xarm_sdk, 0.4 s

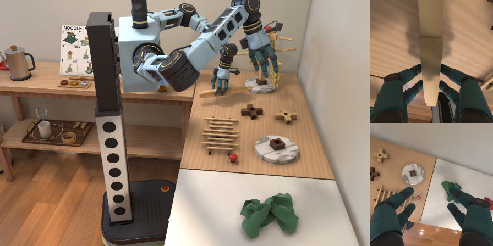R 452 -372 431, 37 -13 -92, 1 -99 14, 66, tips 19 -41 131, 19 41 131, -19 41 131, -19 -41 131. L 433 179 70, -20 -3 -98, 12 -99 1, 23, tips 19 19 130, 19 -20 130, -19 -20 130, -19 19 130. Base. Camera 27 -1419 897, 12 84 -53, 99 -14 0
right.set_servo_cartesian([452.4, -372.1, 431.0, 171.5, -21.3, 3.5])
right.set_gripper_position(500)
right.move_thumb(18.6, -41.0, 131.4)
right.move_index(18.6, 40.9, 131.0)
right.move_middle(-18.6, 41.1, 131.0)
right.move_ring(-18.6, -40.7, 130.8)
left.set_servo_cartesian([433.3, 178.9, 70.0, 179.7, 11.5, 6.9])
left.set_gripper_position(177)
left.move_thumb(18.6, 19.2, 129.9)
left.move_index(18.6, -20.2, 130.5)
left.move_middle(-18.6, -20.0, 130.3)
left.move_ring(-18.6, 19.4, 130.0)
base.move(0.0, 0.0, 0.0)

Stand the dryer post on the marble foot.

right.set_servo_cartesian([452.2, -372.0, 431.1, 171.5, -21.4, 3.5])
right.set_gripper_position(502)
right.move_index(18.6, 41.7, 131.0)
right.move_middle(-18.6, 41.3, 131.1)
right.move_ring(-18.6, -41.0, 130.8)
left.set_servo_cartesian([431.6, 179.3, 202.3, 178.9, 8.4, 3.9])
left.set_gripper_position(63)
left.move_thumb(18.6, -4.7, 118.9)
left.move_index(18.6, 16.7, 109.5)
left.move_middle(-18.6, 16.8, 109.3)
left.move_ring(-18.6, -15.5, 110.0)
base.move(-0.3, -0.1, 0.0)
